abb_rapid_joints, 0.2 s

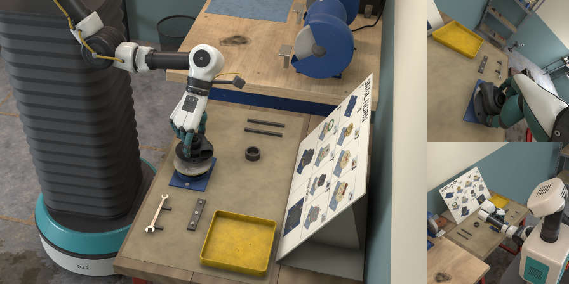R joints 30 10 66 -28 -102 97, 485 -420 79, 2 1 -100, -29 -96 -1, 40, tips 15 8 124, 15 82 125, 7 45 63, -11 43 56, -22 42 51. Torso joints 450. Base. Camera 726 -1465 1010, -14 75 -65, 98 18 0
MoveAbsJ [30.5,10.0,65.8,-27.7,-102.0,96.7], vmax, fine, tool0;
g_MoveTo 40.1;
Set_thumb [14.6,8.4,124.5];
Set_index [14.9,82.0,125.2];
Set_middle [6.5,45.0,62.6];
Set_ring [-10.5,42.5,55.7];
Set_little [-22.1,42.1,50.6];
Set_torso [450.4];
Set_base [0.0,0.0,0.0];

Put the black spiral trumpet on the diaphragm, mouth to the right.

MoveAbsJ [36.6,11.1,54.9,-25.4,-105.5,109.6], vmax, fine, tool0;
g_MoveTo 24.9;
Set_thumb [16.0,24.2,123.5];
Set_index [16.1,67.4,123.6];
Set_middle [6.6,45.0,62.5];
Set_ring [-10.3,42.4,55.9];
Set_little [-21.6,41.6,50.9];
Set_base [0.1,0.2,0.0];
